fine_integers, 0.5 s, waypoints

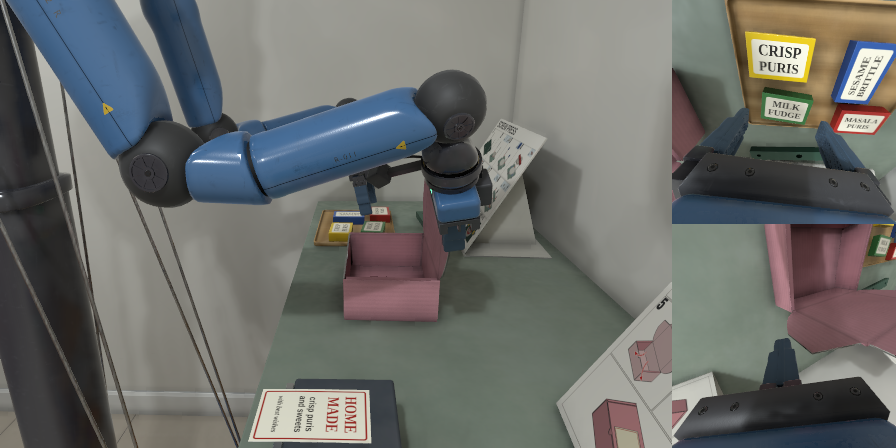R 583 -105 173, 16 50 -85, -7 87 49, 0. L 468 404 85, 21 -2 -98, 13 99 0, 94. Base. Camera 458 -738 401, -6 95 -31, 100 6 -1
58263,-10503,17299,-438,28668,7706,0,46776,40387,8538,1849,29247,-160,9400,0,0,0

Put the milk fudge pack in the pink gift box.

58275,-10501,17277,-432,28676,7720,138,47713,40486,2816,1720,29255,-148,9400,15,-2,1
